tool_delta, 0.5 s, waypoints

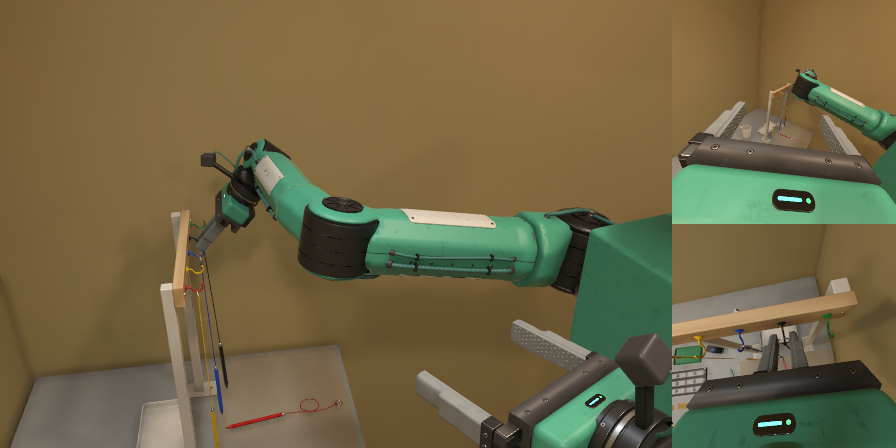R -267 596 1078, -65 75 -11, -17 0 99, 16. L 124 353 424, -60 7 80, 80 1 60, 110. Camera 1895, 0 46 89, 100 0 0

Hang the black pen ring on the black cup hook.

R498501505500527499493 L500500500
